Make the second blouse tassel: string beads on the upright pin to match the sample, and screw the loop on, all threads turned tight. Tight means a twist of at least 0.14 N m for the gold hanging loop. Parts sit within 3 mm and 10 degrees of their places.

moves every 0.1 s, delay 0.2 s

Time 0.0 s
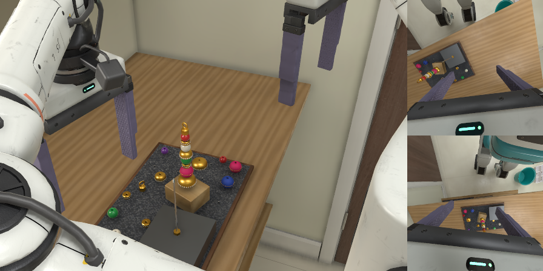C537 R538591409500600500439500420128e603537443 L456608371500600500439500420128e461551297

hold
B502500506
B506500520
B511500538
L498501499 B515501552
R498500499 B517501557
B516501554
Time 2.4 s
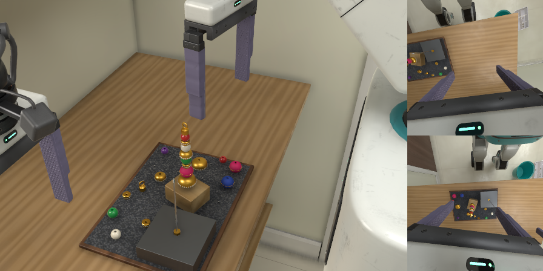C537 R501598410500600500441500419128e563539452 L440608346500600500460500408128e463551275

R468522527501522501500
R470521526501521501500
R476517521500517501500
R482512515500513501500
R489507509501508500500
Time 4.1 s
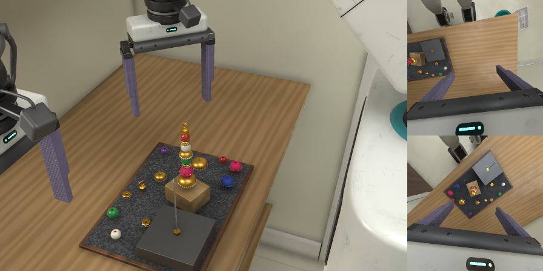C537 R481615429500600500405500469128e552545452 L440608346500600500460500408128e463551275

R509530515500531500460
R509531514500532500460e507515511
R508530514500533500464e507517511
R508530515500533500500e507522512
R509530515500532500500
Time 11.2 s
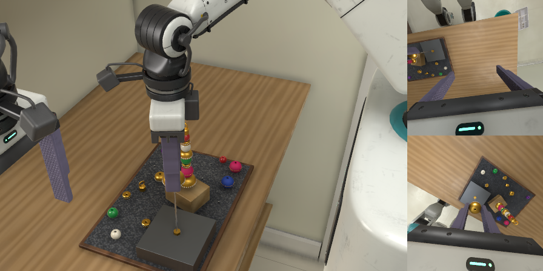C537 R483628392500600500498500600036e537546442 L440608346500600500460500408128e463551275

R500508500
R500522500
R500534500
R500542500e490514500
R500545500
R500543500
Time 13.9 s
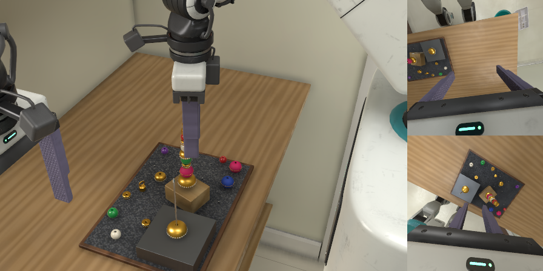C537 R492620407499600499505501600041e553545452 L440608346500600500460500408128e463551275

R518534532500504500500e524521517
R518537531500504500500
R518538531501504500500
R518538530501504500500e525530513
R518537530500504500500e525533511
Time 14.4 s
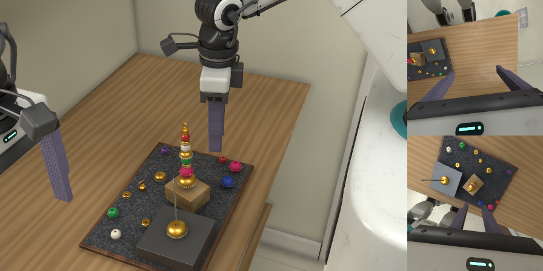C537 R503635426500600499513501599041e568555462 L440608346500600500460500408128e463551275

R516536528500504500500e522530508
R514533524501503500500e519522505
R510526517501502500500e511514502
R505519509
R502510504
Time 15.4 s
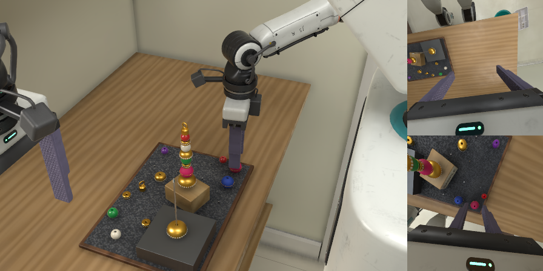C537 R514661444500600500521500598041e583573467 L440608346500600500460500408128e463551275

R500512499
R500515499e497508501
R500514500500501500500e498509501
R500512500e497506500
R500508500500500500482
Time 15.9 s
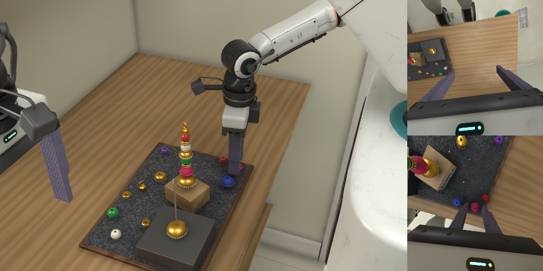C537 R514666444500600500521500598041e581575468 L440608346500600500460500408128e463551275

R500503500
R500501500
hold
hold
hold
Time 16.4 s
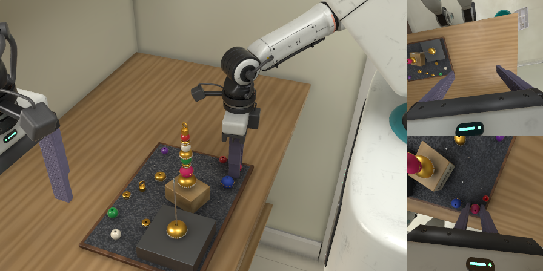C537 R514669444500600500522500598027e581577468 L440608346500600500460500408128e463552275

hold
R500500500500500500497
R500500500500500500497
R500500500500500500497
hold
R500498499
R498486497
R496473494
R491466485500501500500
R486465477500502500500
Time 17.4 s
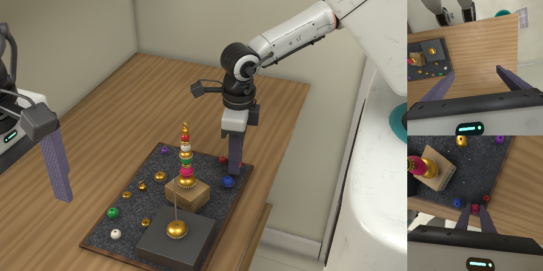C537 R513665443500600500522500598026e581576468 L440608346500600500460500408128e463552275

R483466471500502499505
R481467467500502499500
R479467466499502500500e468478491
R479467465499502500500
R479468464500502500500
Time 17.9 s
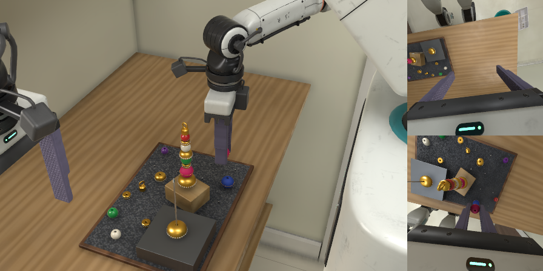C537 R505646428501600501525499597026e570568466 L440608346500600500460500408128e463552275

R479470464500503500500
R478472463499503501500
R477474462499502501500
R477479462500502500500e468481475
R478485464500502500500
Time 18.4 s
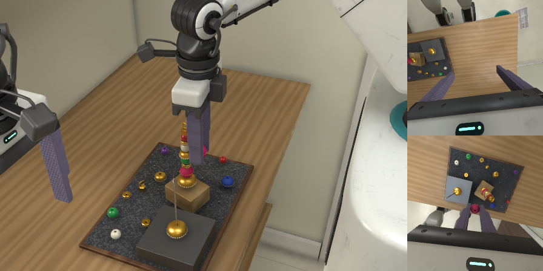C537 R492629408500600500530500595026e552557457 L440608346500600500460500408128e463551275

R483494471499502500500 L500500500
R488501479499502500500
R493503489
R497503496500500501500
hold
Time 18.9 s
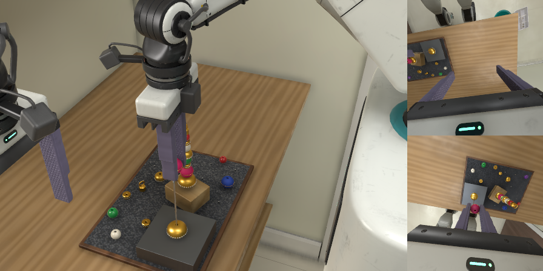C537 R483624392501600500533500594026e537551445 L440608346500600500460500408128e463551275

hold
R500500500
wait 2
R500502500
R500504500
R500505500
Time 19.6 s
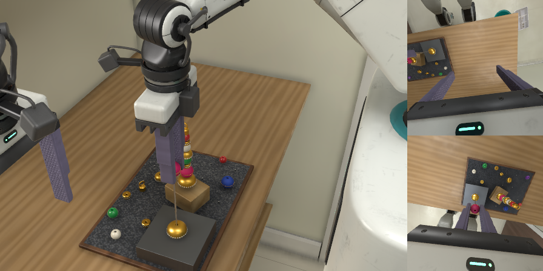C537 R483624392500600500533500594026e536551444 L440608346500600500460500408128e463551275

R500505500
R500505500
R500505500
R500503501
hold
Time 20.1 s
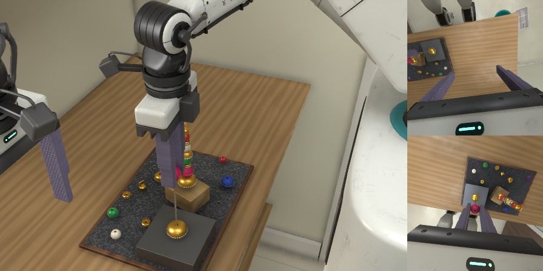C537 R483627392500600500533500594026e535552445 L440608346500600500460500408128e463551275

R500500500
hold
R500502500
R500513500
R500526500
R500536500
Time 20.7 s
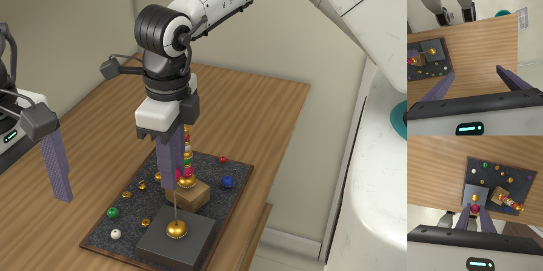C537 R483628392500600500533500594026e535552445 L440608346500600500460500408128e463551275

R500540500
R500539500e493515500
R500535500e494512499
R501526500
R501516500500500500511
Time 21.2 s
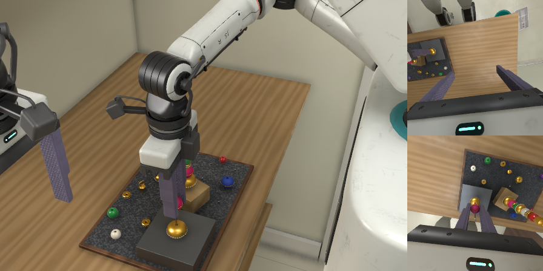C537 R482647392500600500533500594026e531560445 L440608346500600500460500408128e463551275

R500507500
hold
hold
hold
hold
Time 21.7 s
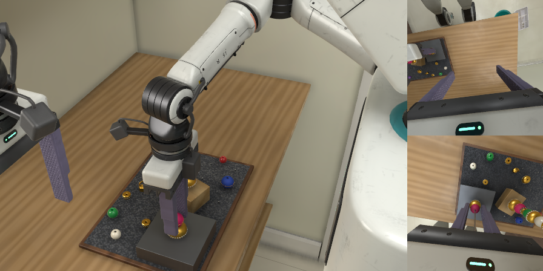C537 R483655392500600500533500594037e530564445 L440608346500600500460500408128e463551275

R499485500
R499468501
R498457502500501500500
R496455503500502500500
R492461505500502500500
R489472508500503500500
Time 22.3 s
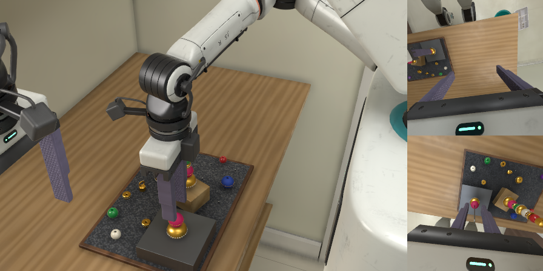C537 R482643392500600500534500594037e532559446 L440608346500600500460500408128e463551275

R486495511500505500500
R483519513500506500500
R481536514500506500500
R481544514500505500495e487518496
R483545512500505500500e488519496
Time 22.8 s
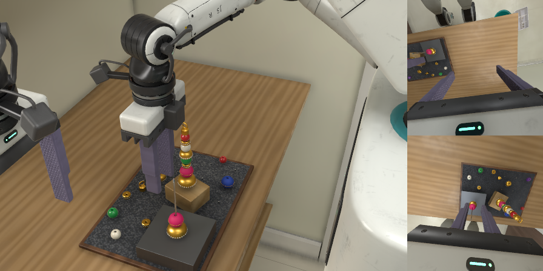C537 R476635397500600500541500591037e533557445 L440608346500600500460500408128e463551275

R485542511501505501500
R490533508
R494522504500502501500
R497512502
R499505500500500500500
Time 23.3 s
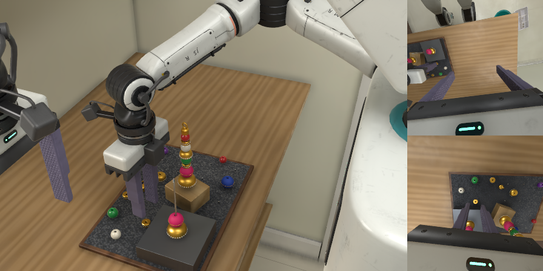C537 R467658403501600500549500587032e527568443 L440608346500600500460500408128e463551275

hold
hold
hold
R500506500
R500512500
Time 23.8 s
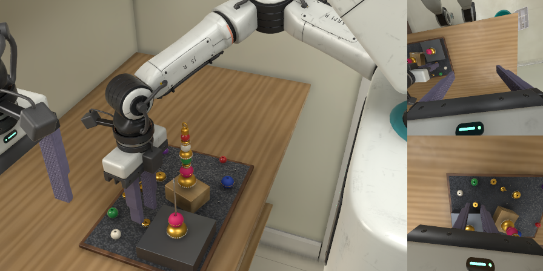C537 R466661404500600500550500587032e526570443 L440608346500600500460500408128e463551275

R501515500
R501514500
R500512500
R500509500500500500481
hold
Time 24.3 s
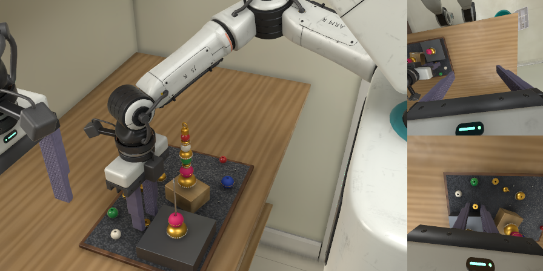C537 R466667404500600500550500587032e525573443 L440608346500600500460500408128e463551275

hold
hold
hold
hold
hold
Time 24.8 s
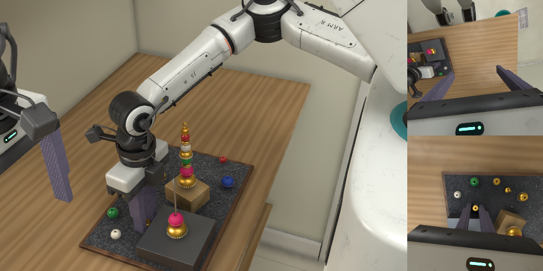C537 R466669404500600500550500587017e525574442 L440608346500600500460500408128e463551275

hold
R500487500
R500472500
R500462500
R501457499
R504454497
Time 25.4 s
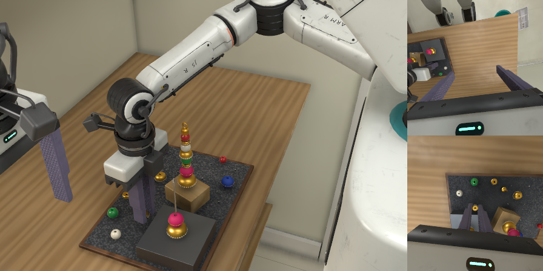C537 R466661404500600500550500587017e526571443 L440608346500600500460500408128e463551275

R507454495
R511455492500499500500
R514457490500498500500e510476499
R517459488500498499500e510476498
R519464487500498499500
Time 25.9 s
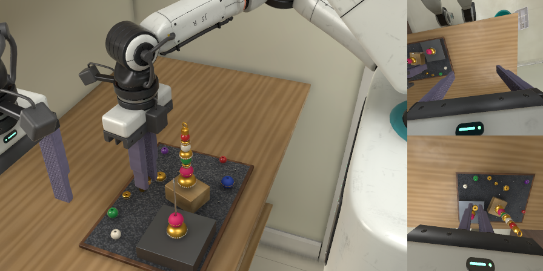C537 R470635401499600500549500587017e531559444 L440608346500600500460500408128e463551275

R520475485500498499500
R521488485500498499500
R516500488
R510507493500499500500
R505508497
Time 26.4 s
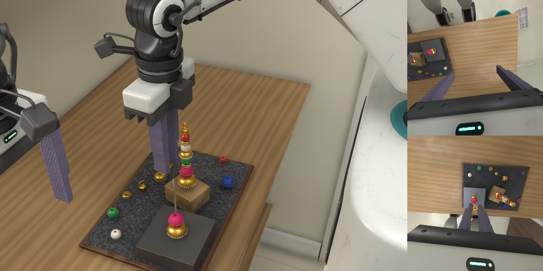C537 R481622393500600500545500589017e536549444 L440608346500600500460500408128e463551275

R501505499
hold
R500501500
hold
R500500500
hold
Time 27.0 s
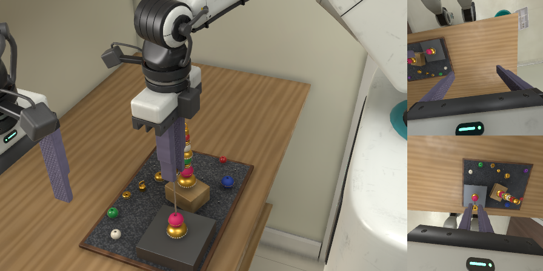C537 R483624392500600500545500590017e536550444 L440608346500600500460500408128e463551275

R500502500
R500504500
R500505500
R500505499
R500505500
R500505500
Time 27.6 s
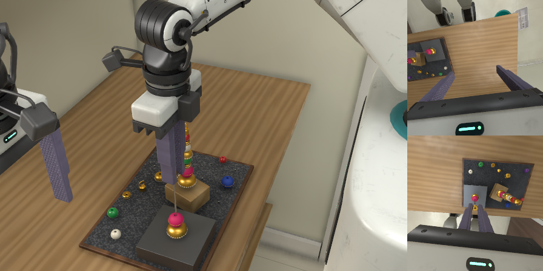C537 R483626392500600500545500589017e536551444 L440608346500600500460500408128e463551275

R500503500
hold
hold
R500515500
R500531500
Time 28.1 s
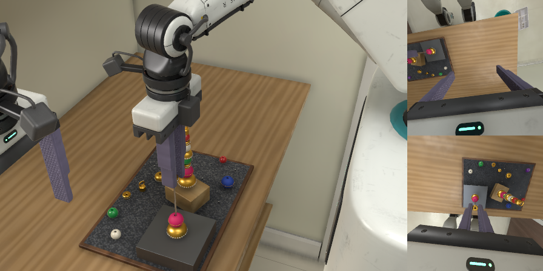C537 R483628392500600500545500589017e535551445 L440608346500600500460500408128e463551275

R500539500
R500538500e494514501
R500530500
R500520500499500500519
R500509500
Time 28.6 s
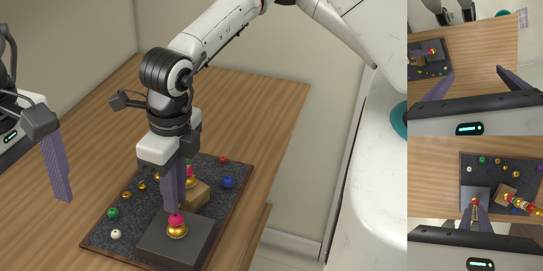C537 R483645392500600500545499589017e532558445 L440608346500600500460500408128e463551275

hold
R500500500
hold
hold
hold
hold
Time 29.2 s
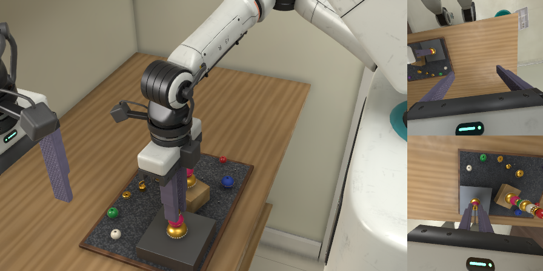C537 R483649392500600500545500589017e532560445 L440608346500600500460500408128e463551275

hold
hold
R489500506
R476502512
R467506517
R461509520
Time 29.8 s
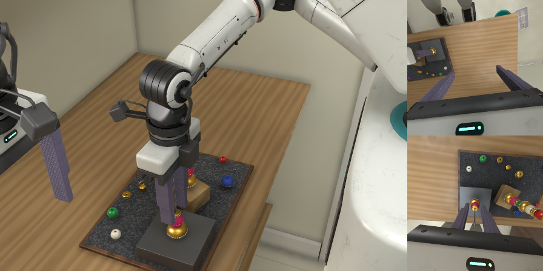C537 R481649393500600500545500590036e531561445 L440608346500600500460500408128e463551275

R458512522
R458514522
R462515520
R467515517
R476514512
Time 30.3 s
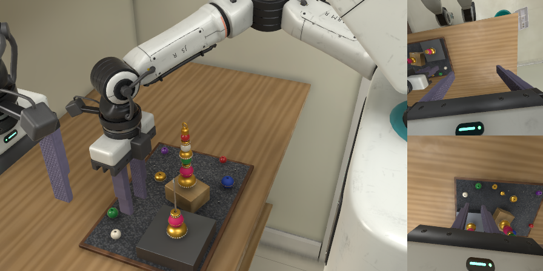C537 R460654404501600499545500589036e523569440 L440608346500600500460500408128e463551275

R486511507
R494506503
R498503501
R499501500
hold
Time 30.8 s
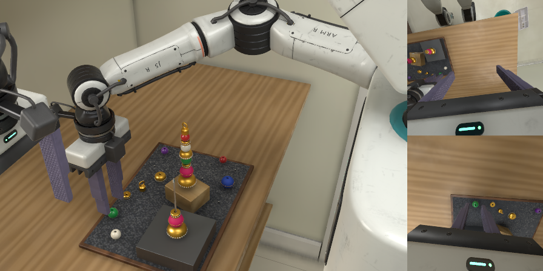C537 R449661410501600499545500589036e518576434 L440608346500600500460500408128e463551275

hold
R500505500
R500512501
R501516501
R500515500
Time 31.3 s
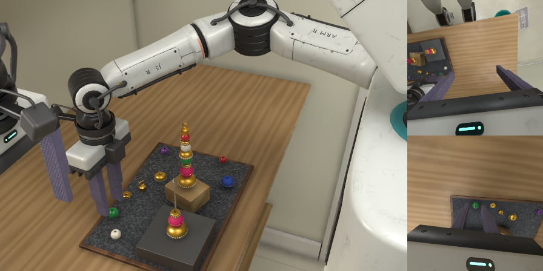C537 R449662410500600500545500589036e518576434 L440608346500600500460500408128e463551275

R500511500
R500508500501500500481
R500505500
hold
hold
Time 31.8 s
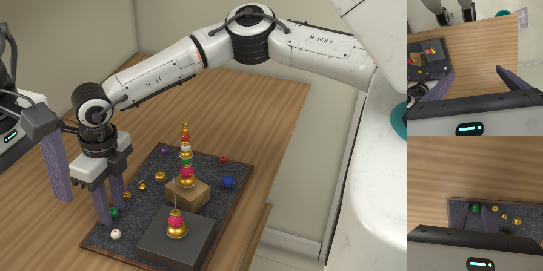C537 R449669410500600500545500590036e517580433 L440608346500600500460500408128e463551275

hold
hold
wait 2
R504487499
R508474496500499500500e508480508
R514466493e511473510
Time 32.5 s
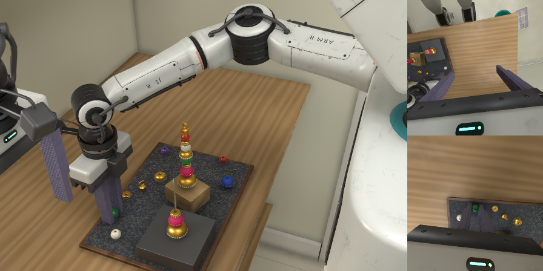C537 R449669410500600500545499590020e517580433 L440608346500600500460500408128e463551275

R520464489
R523462487499499499500
R525462487499498499500
R527462486
R527462485500499499500
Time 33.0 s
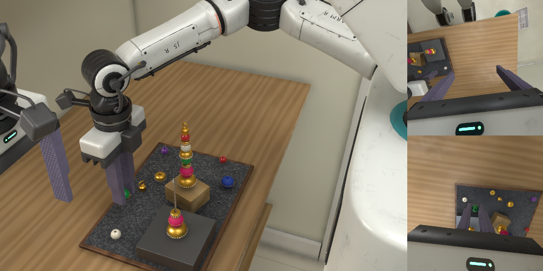C537 R459649405499600500543500590020e523567439 L440608346500600500460500408128e463551275

R527463485500498499500
R527464486
R527470486500499499500
R526477486500499499500
R521488488500499499500
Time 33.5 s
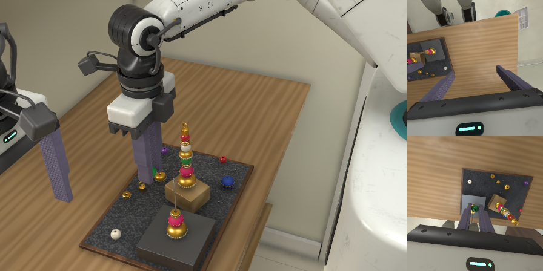C537 R474628397499600500541500591020e532555443 L440608346500600500460500408128e463551275

R515497492500499500500
R509502495
R503502498
hold
R500501500
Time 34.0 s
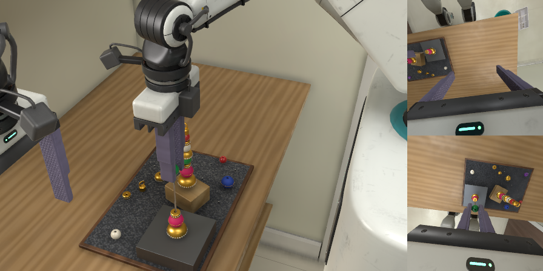C537 R483624392500600501539500592020e536550444 L440608346500600500460500408128e463551275

hold
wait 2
R500502500
R500504500
R500505501
R499505501
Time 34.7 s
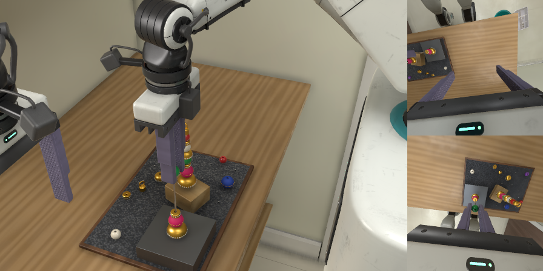C537 R483625392500600500539500592020e536551444 L440608346500600500460500408128e463551275

R500505500
R500505500
R500503500
hold
hold
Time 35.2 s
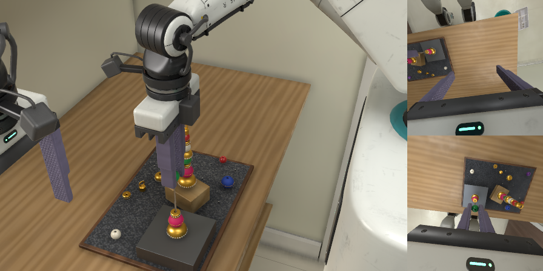C537 R483628392500600500539500592020e535552445 L440608346500600500460500408128e463551275

R500513500e498502499
R500528500
R500535500
R500535500
R500527500
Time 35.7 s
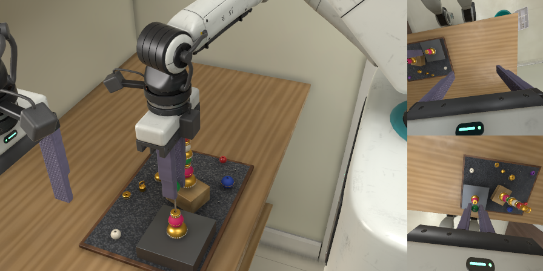C537 R483636392500600500539500592020e534554445 L440608346500600500460500408128e463551275

R500517499500500500519
R500508500
hold
hold
hold
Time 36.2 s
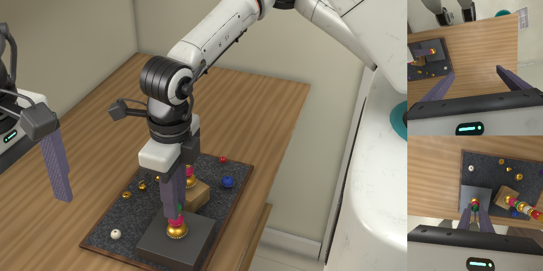C537 R483647392500600500539499592029e532560445 L440608346500600500460500408128e463551275

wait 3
R500485500
R500469500
R500459502
R499455505
R496458514500499500500e513482501
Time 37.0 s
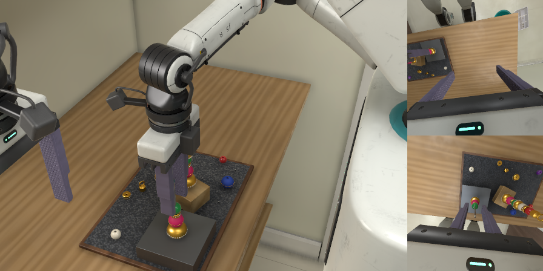C537 R483640392500600500539500592039e533557445 L440608346500600500460500408128e463551275

R494465523
R492472534500499499500
R489480542500498499500
R489492544500498500500
R489503542
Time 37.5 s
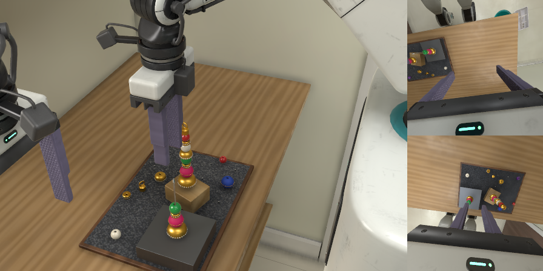C537 R480619402500600500538500593039e540550447 L440608346500600500460500408128e463551275

R491519537501499500500
R492533530
R493542526500499500500
R494545523
R495547521501499501500e499519506
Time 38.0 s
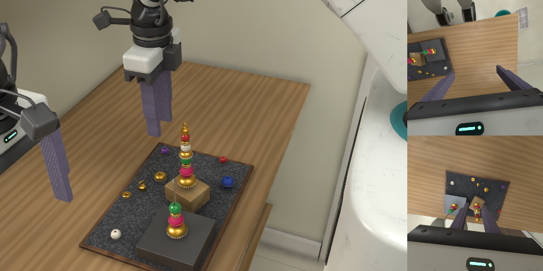C537 R475624424501600500535500594039e544556453 L440608346500600500460500408128e463551275

R495547520501499501500e498518504
R495545519
R496542516
R497532511
R498521506
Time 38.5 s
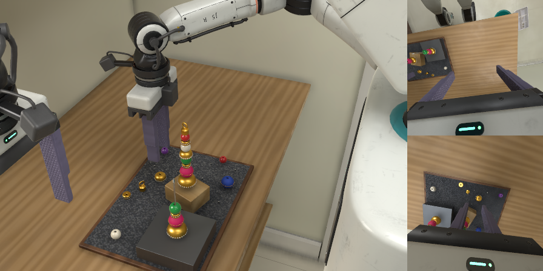C537 R472650435501600500534500594039e542568456 L440608346500600500460500408128e463551275

R499511503
R500505501500499500500
hold
hold
hold
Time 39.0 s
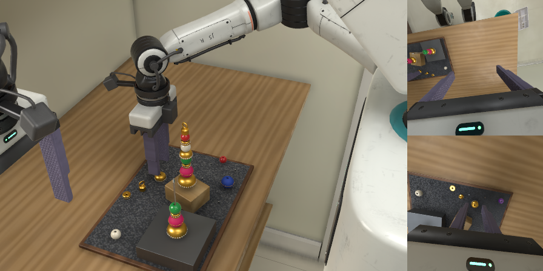C537 R471661439500600500533500594039e541573456 L440608346500600500460500408128e463551275

R500505500
R500512499
R500515499
R500515500
R500512500
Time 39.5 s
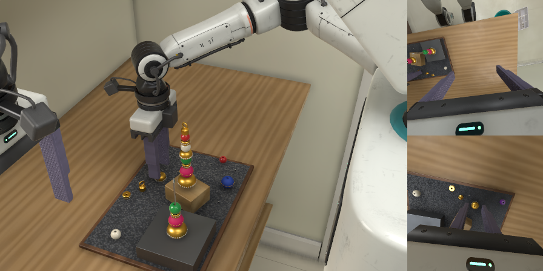C537 R471664439500600500533500594039e541575456 L440608346500600500460500408128e463551275

R500508499500500500482
R500504500
hold
hold
hold
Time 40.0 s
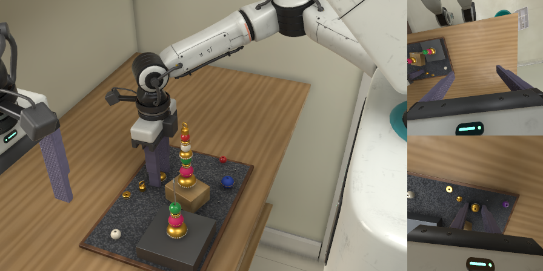C537 R471669439500600500533500594038e540577456 L440608346500600500460500408128e463551275

hold
hold
R500500500500500501497
hold
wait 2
R501486496
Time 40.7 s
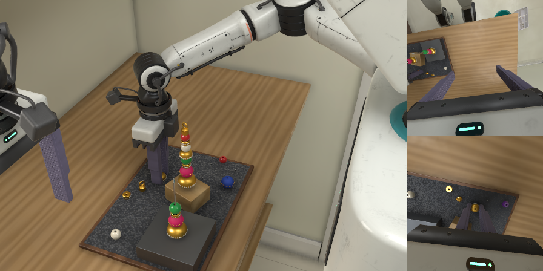C537 R471669439499600500533500594024e540577456 L440608346500600500460500408128e463551275

R502471491
R504462484
R506459478500499499500e501477497
R506458474e502475496
R507458471
